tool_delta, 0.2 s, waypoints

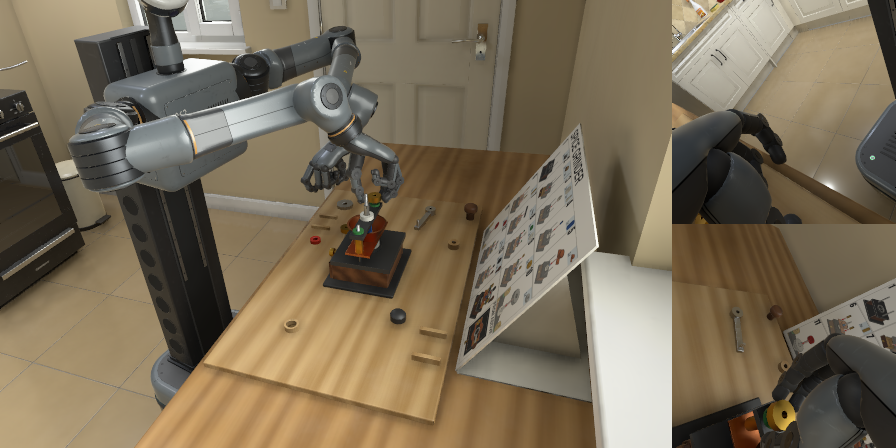R 41 456 854, -5 99 -14, 95 9 30, 29, tips 17 24 123, 26 69 124, 6 70 124, -13 40 63. L -58 559 1091, 0 100 1, 78 -1 63, 30, tips 17 -15 108, 27 -78 109, 6 -44 74, -13 -40 66. Base. Camera 610, -3 52 85, 100 7 0

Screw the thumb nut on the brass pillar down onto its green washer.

R499501499499500448500i500500500m500500500r500500503 L500500500500500500501t500501500i500500500m500500500r500500500 B500500500
